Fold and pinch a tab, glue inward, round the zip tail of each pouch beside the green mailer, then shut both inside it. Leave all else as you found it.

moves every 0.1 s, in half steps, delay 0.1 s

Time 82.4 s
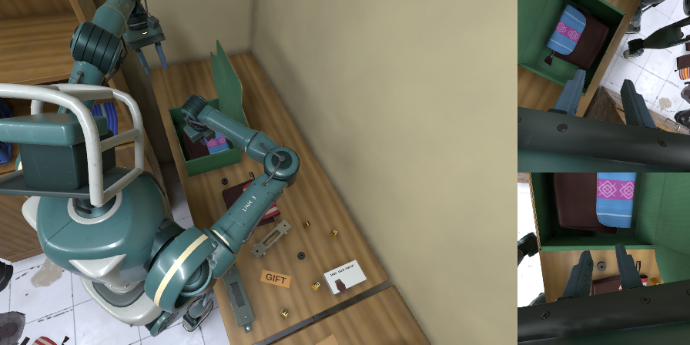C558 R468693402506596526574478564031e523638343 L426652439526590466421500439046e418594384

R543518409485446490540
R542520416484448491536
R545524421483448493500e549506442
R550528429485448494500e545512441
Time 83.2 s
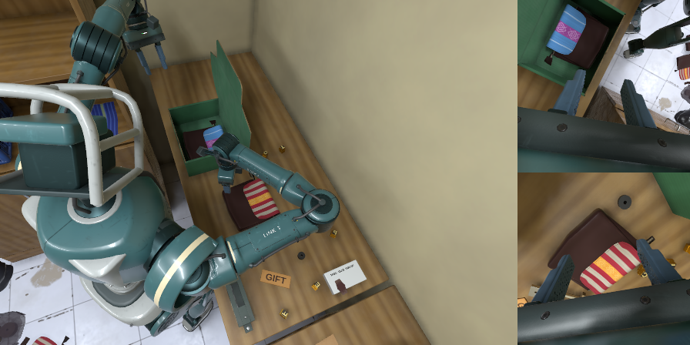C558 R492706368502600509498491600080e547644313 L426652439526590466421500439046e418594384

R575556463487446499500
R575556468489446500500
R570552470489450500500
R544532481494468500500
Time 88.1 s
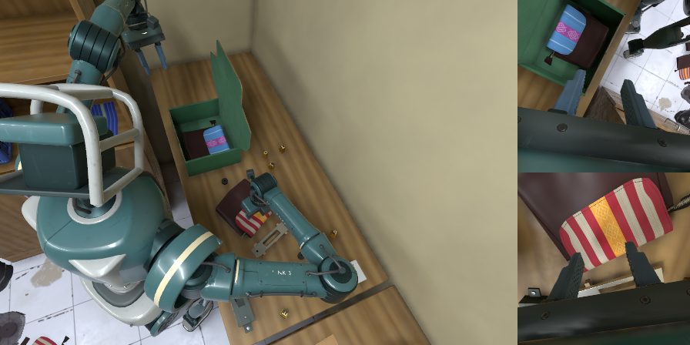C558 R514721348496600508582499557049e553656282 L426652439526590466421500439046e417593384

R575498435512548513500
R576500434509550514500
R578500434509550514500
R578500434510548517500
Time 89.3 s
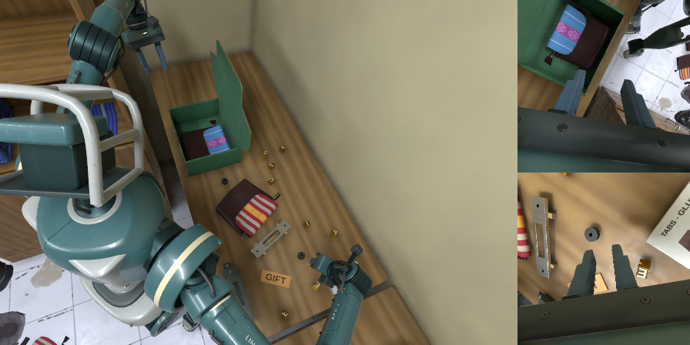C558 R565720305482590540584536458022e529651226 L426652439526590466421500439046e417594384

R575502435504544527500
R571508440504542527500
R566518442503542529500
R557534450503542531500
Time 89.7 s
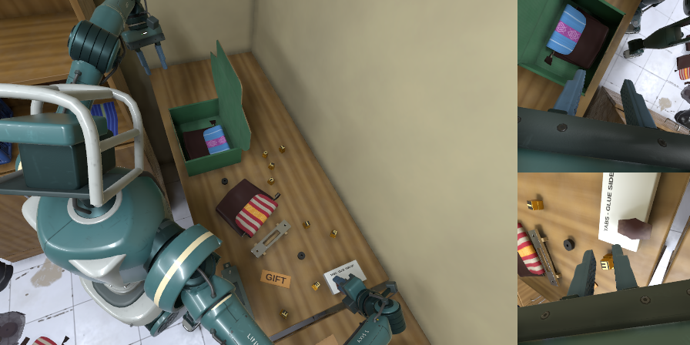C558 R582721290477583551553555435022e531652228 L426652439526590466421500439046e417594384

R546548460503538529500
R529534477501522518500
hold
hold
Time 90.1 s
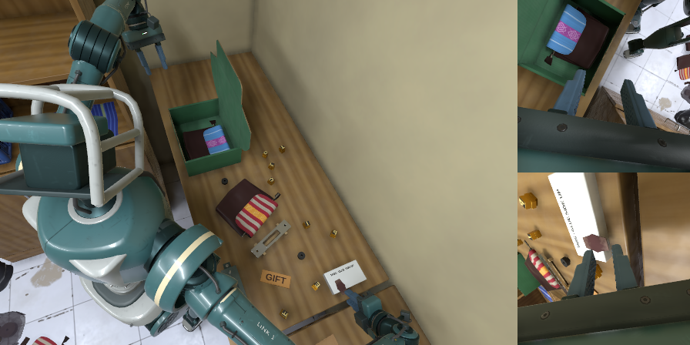C558 R589728284474578557532562428022e537653234 L426652439526590466421500439046e417594384

R500500500
hold
R501502503
R507510516498494499500
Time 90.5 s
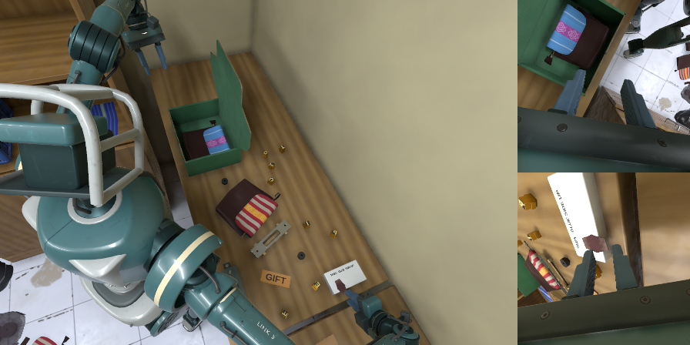C558 R589728284475579557532562428022e537653234 L426652439526590466421500439046e417594384

R510520528498488499500
R500524528
R486522518
R481514510
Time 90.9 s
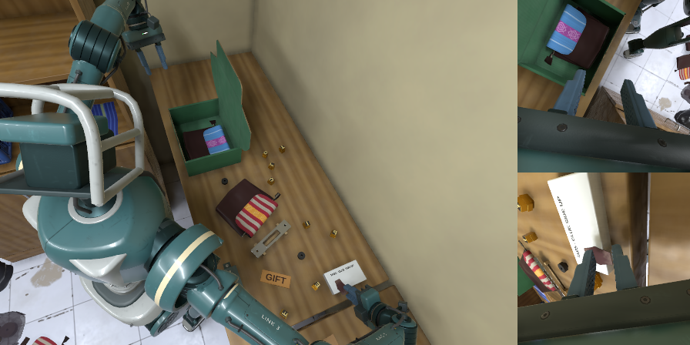C558 R588732290472579554536561430022e540654239 L426652439526590466421500439046e417594384

R484510507
R489508506
R494508504
R497506501
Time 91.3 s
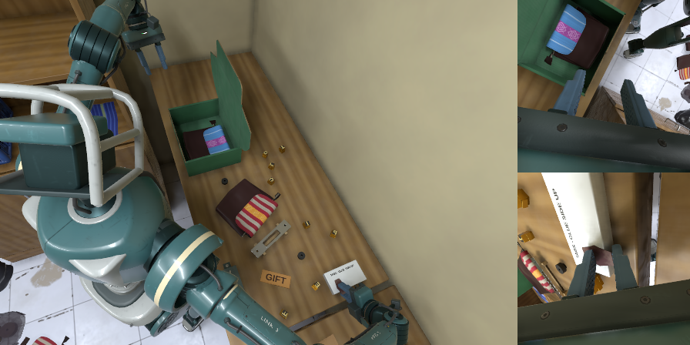C558 R586734291472579555536561430022e539654238 L426652439526590466421500439046e417594384

R498506499
hold
hold
R499506497497498501500
R498506495496498500493
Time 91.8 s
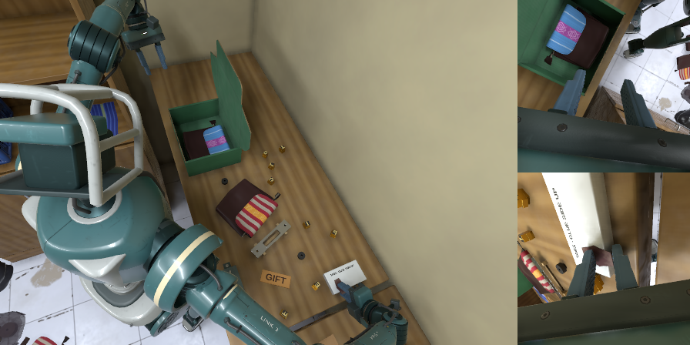C558 R586734291472579555536562430023e540654238 L426652439526590466421500439046e417594384

R498504495494498500500
R498504495493500497491
R498506499487500495500
R498506499481498493500
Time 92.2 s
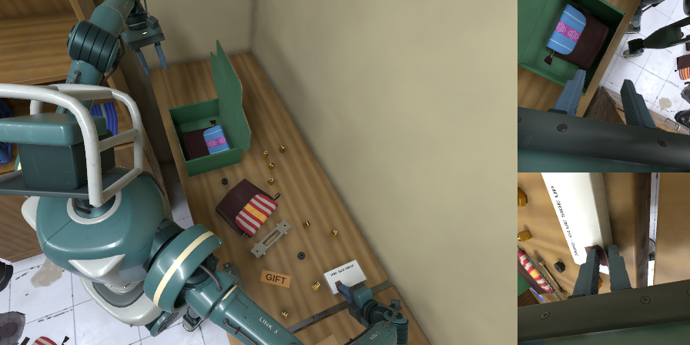C558 R586733290474582551538557427013e538654236 L426652439526590466421500439046e417594384

R499506497474498490500
R499506497469500485497
R499506497465500484497
R499506497464500483500
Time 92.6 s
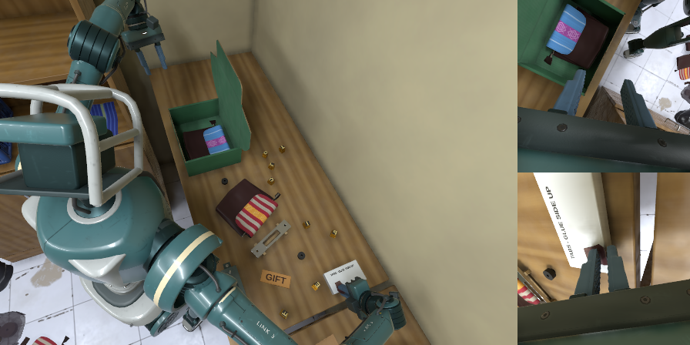C558 R586733290483593533543537418010e537653234 L426652439526590466421500439046e417594384

R499506497462500483500
R501504496464500483497
R501504498465498484500
R499506502469498485495
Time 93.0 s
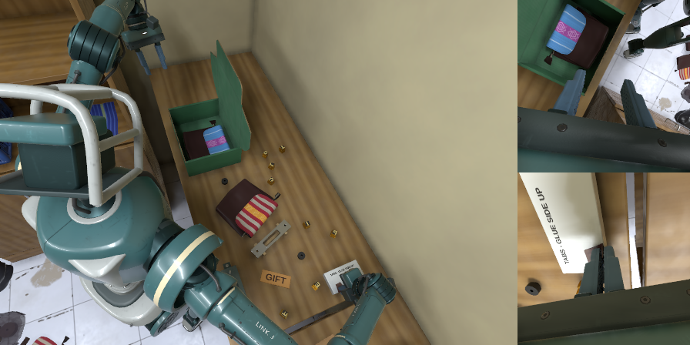C558 R586732290495600508546509412004e538652236 L426652439526590466421500439046e417594384

R500504500477500488500
R500504500488500493500
R501504498494500498500
R499504497
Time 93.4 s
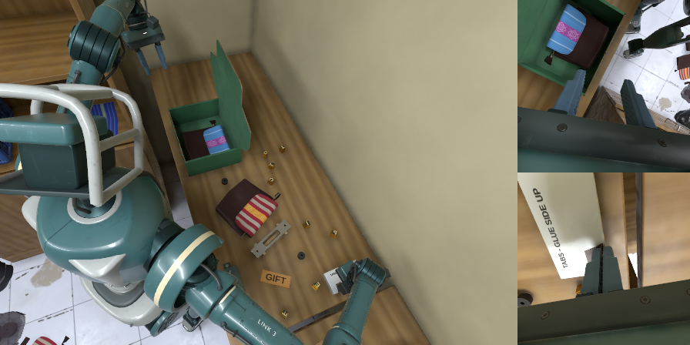C558 R586732290501600497546497411002e539653237 L426652439526590466421500439046e417594384

R499504497499500502500
R499502497501500503500
R501500498504500501500
R500496500504500501500
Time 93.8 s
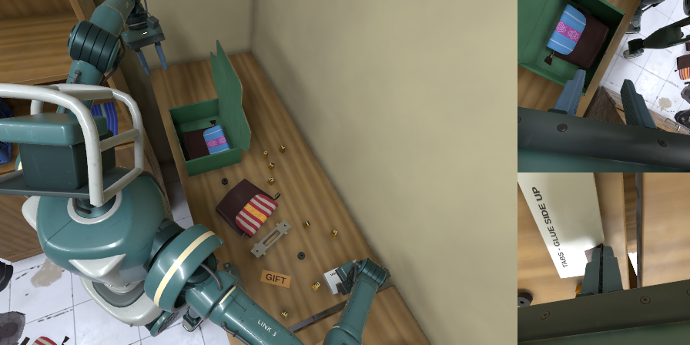C558 R586732290500600499546499411002e539653237 L426652439526590466421500439046e417594384

R500484500
R500472500
R500460500
R500454500
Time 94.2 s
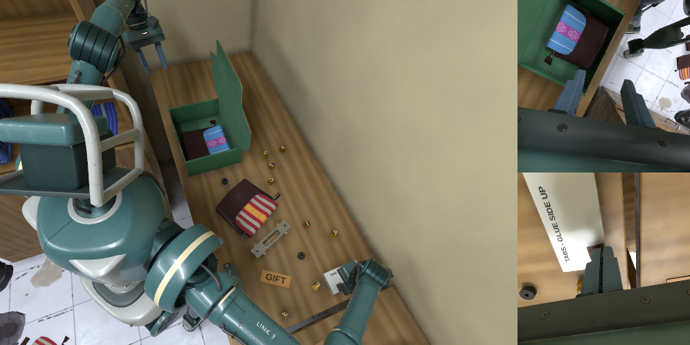C558 R586728290500600500546500411002e538652236 L426652439526590466421500439046e417594384

R500468500
hold
hold
hold
R481500542500476500500
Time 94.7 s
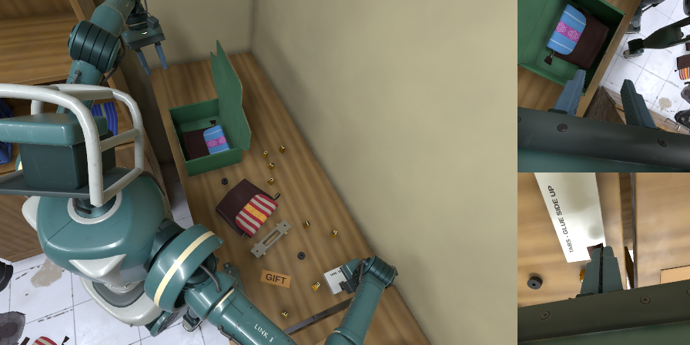C558 R586722290500600499546500411002e537652235 L426652439526590466421500439046e417594384

R461500586500452500500
R453500606500440500500
R454500604500440500500
R454498604500440500500
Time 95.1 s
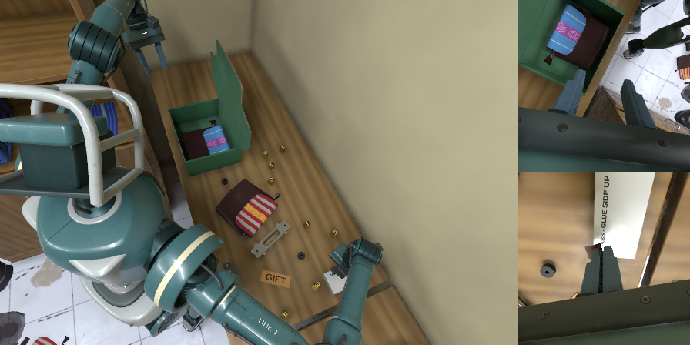C558 R579722304500600499569500428002e541653241 L426652439526590466421500439046e417594384

R453498606502440501500e534502570 Le502500501
R455500602500442500500
R455498602500442500500
R453500602499442502500
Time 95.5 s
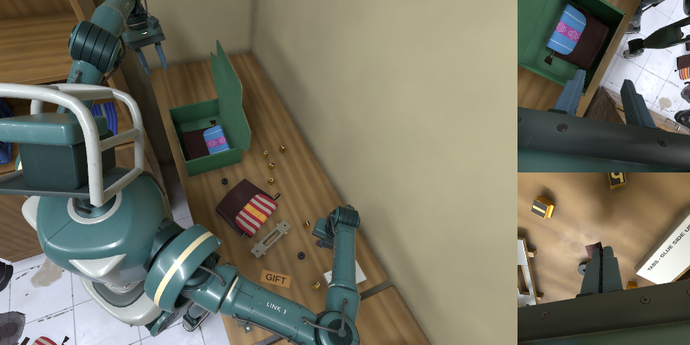C558 R569722327501600499594499465002e549654255 L426652439526590466421500439046e417594384

R455498601502442501500
R454498604502440501500
R455500602500442500500
R455500602500442500500e502498602
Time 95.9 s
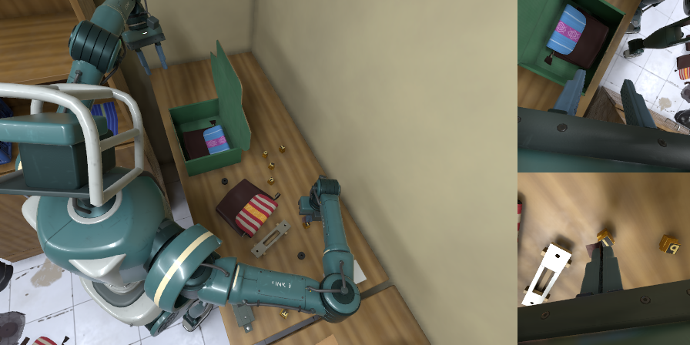C558 R558722352500600499599500514002e553656280 L426652439526590466421500439046e417594384

R455500602500442500500
R459502596503442499500
R461512588502440501500
R466532579500440500500
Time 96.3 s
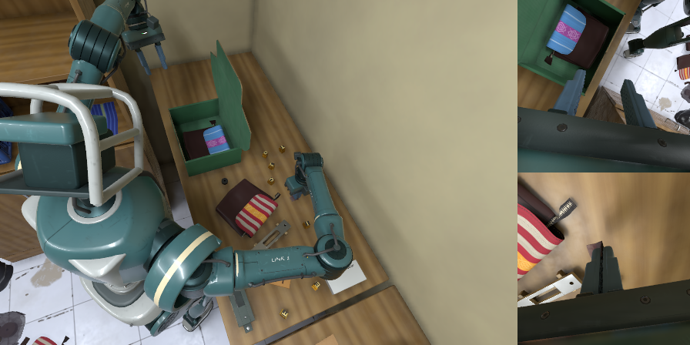C558 R548722373501600499584500554002e551657301 L426652439526590466421500439046e417594384

R470548570500444500500
R482536540502466501500
R492512514
hold
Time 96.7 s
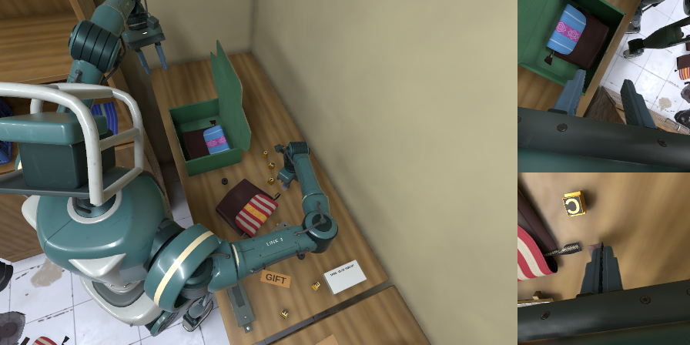C558 R543730384500600499563501578002e548660311 L426652439526590466421500439046e417594384

R501498498501500498500
hold
R500500500500500500500
R500502500
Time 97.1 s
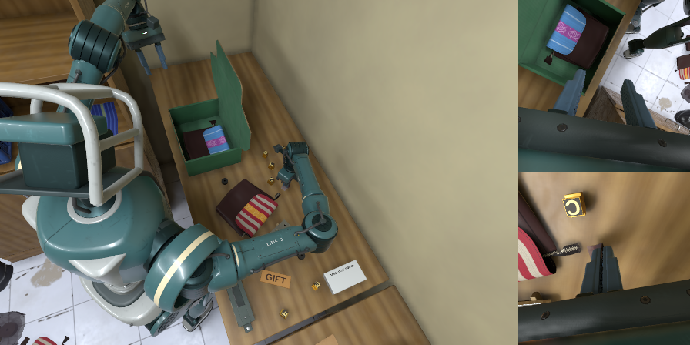C558 R543730384501600500562500578002e548660311 L426652439526590466421500439046e417594384

R495514502501496503500
R492526503501492503500
R492528499
R493522495
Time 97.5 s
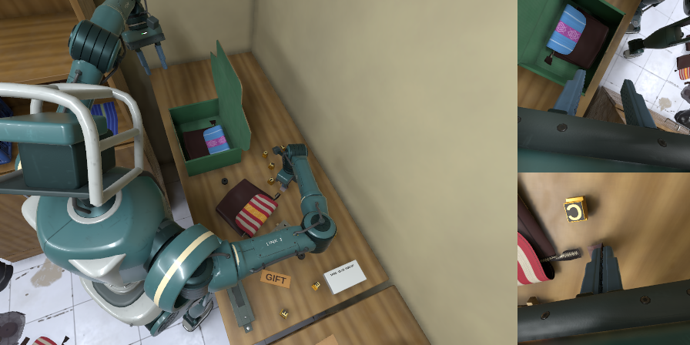C558 R542733385500600500560500580002e547662311 L426652439526590466421500439046e417594384

R492512488
R491506486
R489502485
R489500485
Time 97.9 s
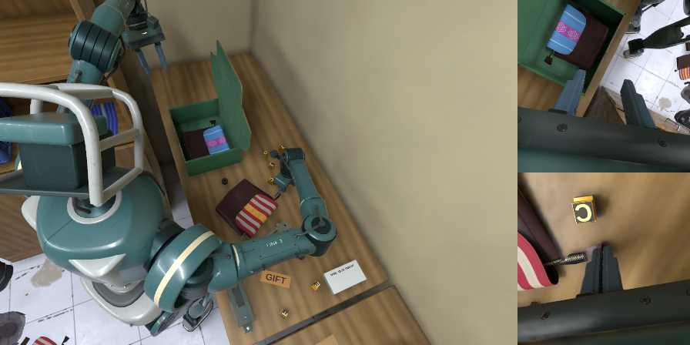C558 R540736382500600500560500580002e548663310 L426652439526590466421500439046e417594384

R490500487
R490500487
R492500488
R493500491500498500511
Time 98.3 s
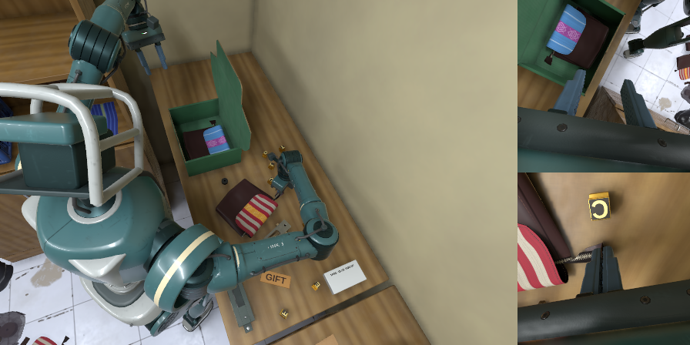C558 R537736379500600500560500580002e549663306 L426652439526590466421500439046e417594384

R496502494
R499504497
R500508500
R500510500
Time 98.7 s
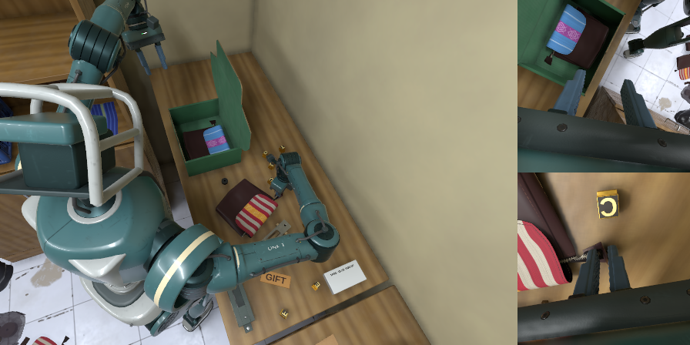C558 R537736378500600501559500581013e549663306 L426652439526590466421500439046e417594384

R500510500
R500508500
hold
hold
R502498501497500503500
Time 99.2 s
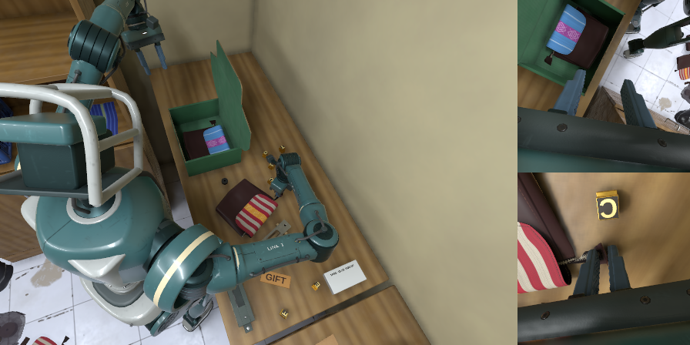C558 R537737378500600501559500581013e549663306 L426652439526590466421500439046e417593384

R502488501491500505500
R501480503488500508500
R498478499484500513500
R493484491479500515500
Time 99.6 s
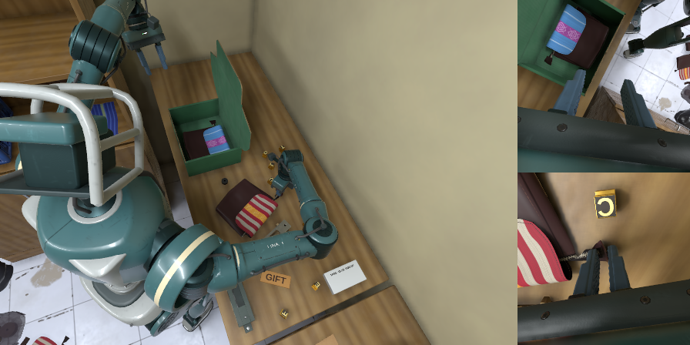C558 R537734379495600493559508580013e548663310 L426652439526590466421500439046e417594384

R489494485475500518500
R487500484475500518500
R487504484478500517500
R490506487481500514500
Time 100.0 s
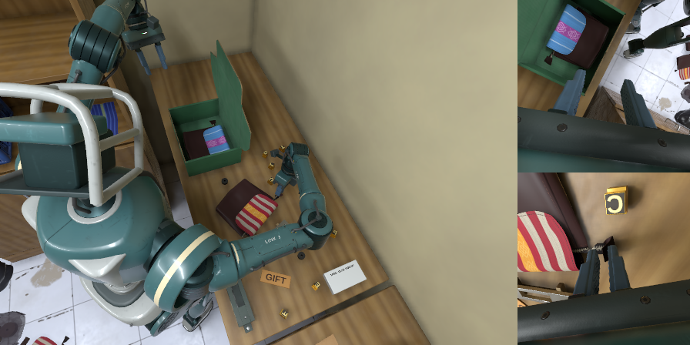C558 R535733376482595476557530577013e545664316 L426652439526590466421500439046e417594384

R492508488485500511500
R496510494488500508500
R501512498
R500508500497500501500
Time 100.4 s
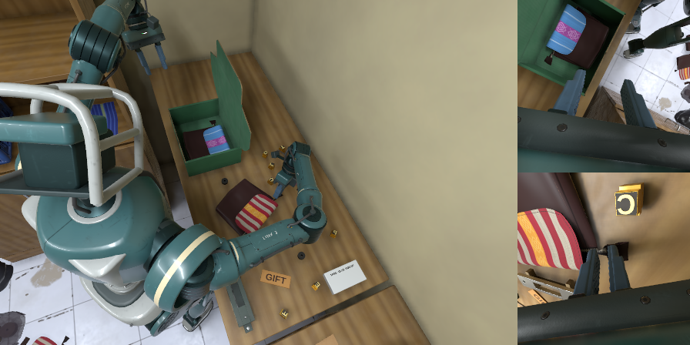C558 R533735374475591467554541573013e543666319 L426652439526590466421500439046e417593384

R500504500501500498500
R501496503509500493500
R503484503519500486500
R503464503525500482500
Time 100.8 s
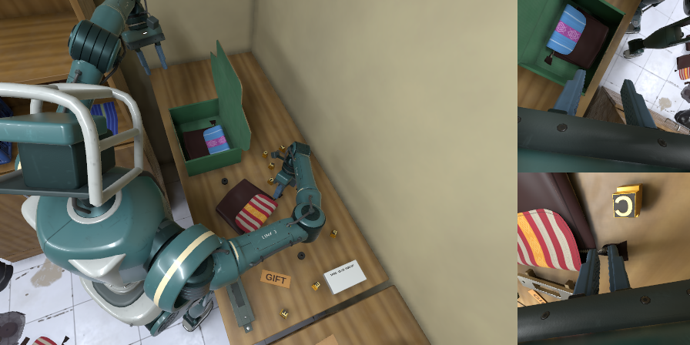C558 R533735374477592468554539574013e543666318 L426652439526590466421500439046e417594384

R503450503527500481500e527462448
R501464503518500488500e516468470
R499488502506500496500e505488487
hold
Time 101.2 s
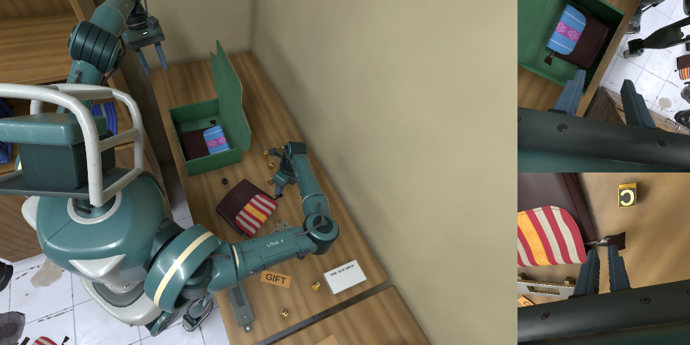C558 R534727374488598484558519579013e548659309 L426652439526590466421500439046e417594384

hold
R491498484504530491533
R480494468509560482500
R476492462512570481500
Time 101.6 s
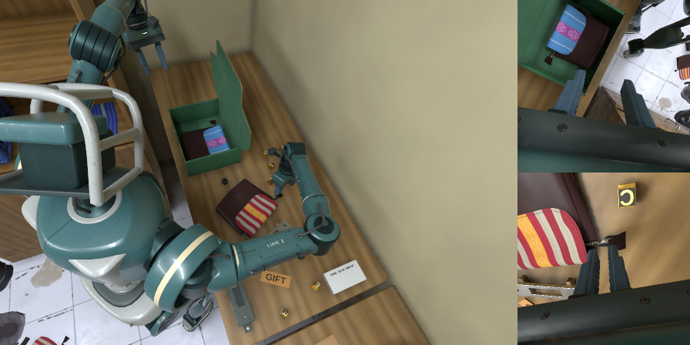C558 R533727374490599487565517574013e549659307 L426652439526590466421500439046e417593384

R476494462511572483500
R476496462512572486500
R476494462515572489500
R476494462517572490500
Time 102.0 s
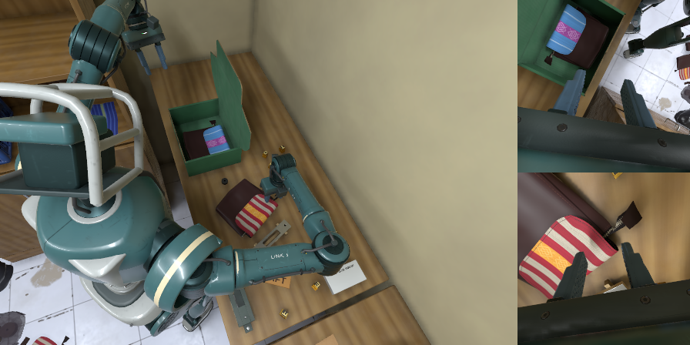C558 R528725364501600501597499525046e553657292 L426652439526590466421500439046e417593384

R476494464518572492500
R476494464519572495500e502496462
R476492462521572496500
R476492462522572498500
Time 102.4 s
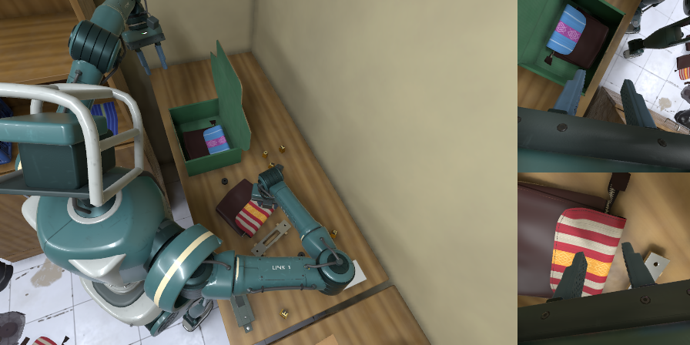C558 R523724358508599511598494479046e553657285 L426652439526590466421500439046e417594384

R477492465522566500500
R487496480514542501500
R496500494
R500502500500502500500
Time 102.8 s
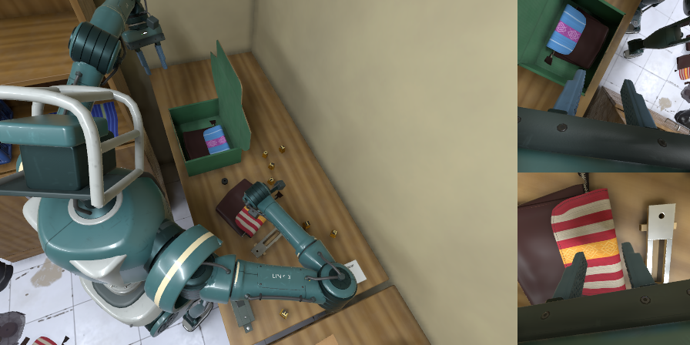C558 R519722351516596521578501438046e553659278 L426652439526590466421500439046e417594384

hold
R501506498
R501536498500498500500
R503564499500496500500
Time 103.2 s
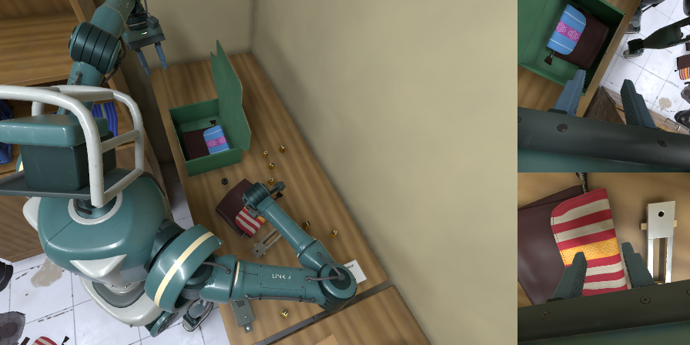C558 R519723351516596521578500438046e553659278 L426652439526590466421500439046e417594384

R503560499
R501542498500498500460
R500520500500500500460
R500508500500500500460
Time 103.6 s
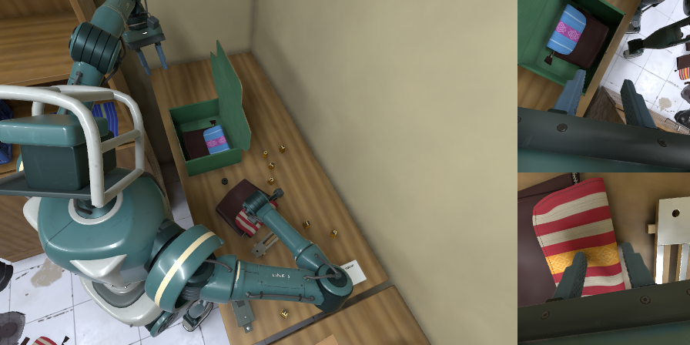C558 R519735350516596521580500439039e553664279 L426652439526590466421500439046e417594384

R500502500500500500490
R498504499500500500490
R498504499500500500490
R498504499500500500490
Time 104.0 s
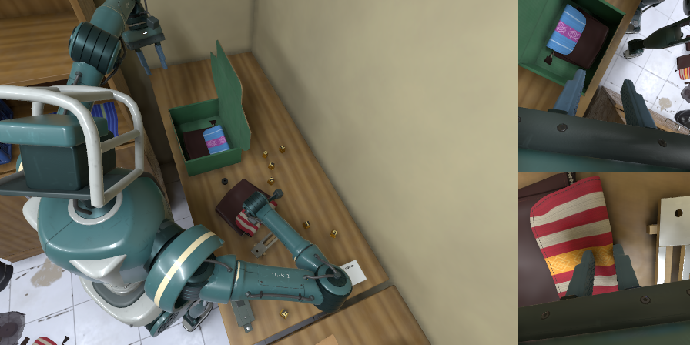C558 R519735350516596521579500439024e553664279 L426652439526590466421500439046e417594384

R500506500500500500492
R500508500499500502492
hold
R498504499
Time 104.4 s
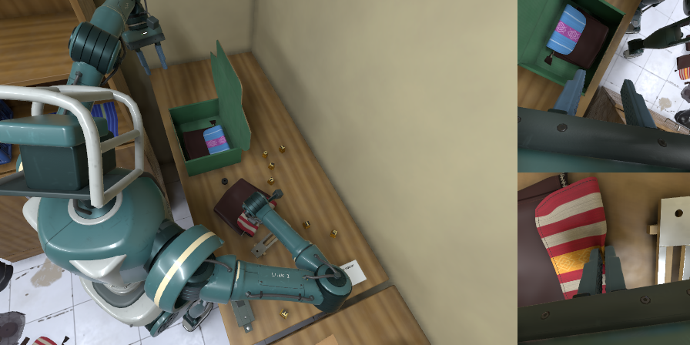C558 R519735351516596522579500439006e553664279 L426652439526590466421500439046e417594384

R498498499
R498484499
R497452503e501476503
R493422506500500500495e501464507
